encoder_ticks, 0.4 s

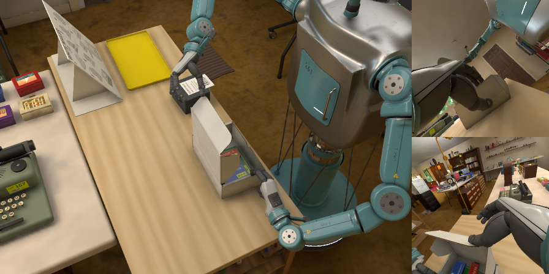R joints 132 47 -141 116 158 9 15, 533 -96 1043, 0 83 -55, 100 0 1, 44, tips 15 17 124, 21 77 126, 4 76 125. L joints 37 43 -56 70 -22 73 61, 416 140 817, -1 -84 -55, 1 55 -84, 47, tips 15 -16 124, 21 -78 125, 4 -78 125. Torso joints 275. Base. Camera 877 734 1899, -28 -59 -76, -90 43 -1
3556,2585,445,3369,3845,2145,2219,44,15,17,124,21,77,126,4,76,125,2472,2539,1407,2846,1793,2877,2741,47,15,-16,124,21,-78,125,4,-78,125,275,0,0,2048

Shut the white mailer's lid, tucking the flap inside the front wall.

3557,2473,432,3245,3906,1966,2363,44,15,17,125,21,77,126,4,76,125,2472,2535,1402,2837,1786,2873,2741,32,15,-16,124,20,-70,124,4,-72,124,276,0,0,2048
